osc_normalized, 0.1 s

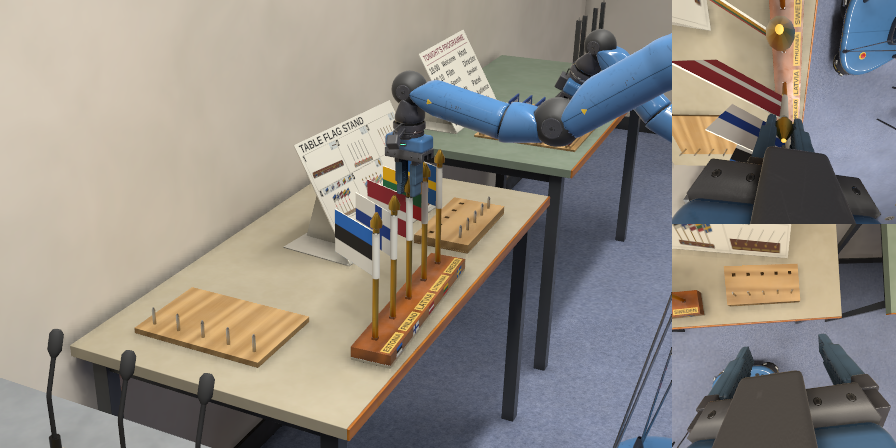R 464 -334 1094, 42 -13 -90, 2 -99 15, 94. L 677 183 1060, -3 2 -100, -97 24 3, 24. Base. Camera 23 2106 1865, 36 -84 -40, -92 -39 -1

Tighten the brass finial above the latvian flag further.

[0.000, 0.000, 0.000, 0.000, 0.000, 0.000, -1.00, 0.001, -0.001, -0.005, 0.000, 0.000, 0.000, 1.00, 0.000, 0.000, 0.000]
